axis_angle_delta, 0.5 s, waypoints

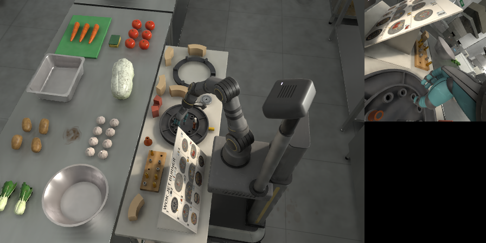R 360 -161 117, 3 -3 -100, 61 79 -1, 31, tips 13 18 105, 18 61 105, 3 62 106. Base. Camera 181 781 1560, 10 -55 -83, -99 -16 -1

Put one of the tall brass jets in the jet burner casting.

position: 13.3 16.6 -2.8; rotation: 0.08 0.09 0.99 23.0; gripper: 3.2; thumb: 0.0 0.0 0.0; index: 0.0 0.0 0.0; middle: 0.0 0.0 0.0
base: 0.0 0.0 0.0
